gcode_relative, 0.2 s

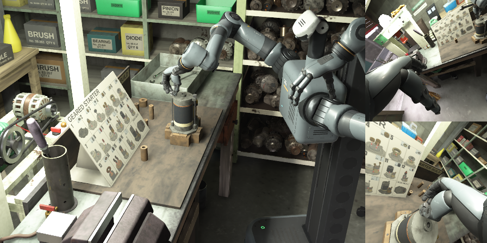R 583 -109 1025, 3 -4 -100, 61 -79 5, 18, tips 16 30 123, 25 63 124, 6 64 124, -13 41 62. L 208 422 1249, 0 1 -100, -100 0 0, 96, tips 17 13 122, 29 -106 123, 6 -107 125, -18 -107 121. Base. Camera 676 1584 1848, -7 -87 -49, -100 8 -1

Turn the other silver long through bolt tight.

T1 G91 G1 X-0.6 Y-0.5 Z-0.3 A0.0 B0.0 C10.7 S18.2
T1 M100 (index) 0.0 0.4 1.0
T1 M100 (ring) 0.1 -0.5 3.3
